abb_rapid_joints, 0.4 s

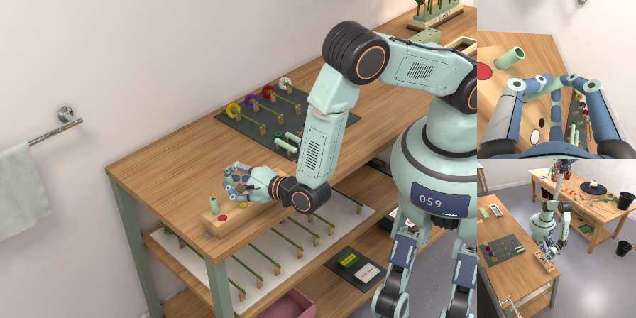R joints 32 48 115 69 -70 50, 298 -475 116, -13 -97 -22, -86 0 52, 14, tips 0 -17 146, 11 6 145, -14 7 146. Torso joints 273. Base. Camera 1223 197 1001, -67 -46 -59, -51 86 -10
MoveAbsJ [31.8,47.9,115.1,68.9,-69.8,49.9], vmax, fine, tool0;
g_MoveTo 14.0;
Set_thumb [0.0,-16.5,146.1];
Set_index [10.6,6.3,145.3];
Set_middle [-14.4,7.4,146.0];
Set_torso [273.3];
Set_base [0.0,0.0,0.0];

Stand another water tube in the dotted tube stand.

MoveAbsJ [30.0,54.2,112.8,68.8,-78.6,53.8], vmax, fine, tool0;
g_MoveTo 0.0;
Set_thumb [-1.0,-5.5,141.0];
Set_index [7.2,3.7,143.3];
Set_middle [-4.0,-5.3,138.7];
Set_base [0.0,0.1,0.0];
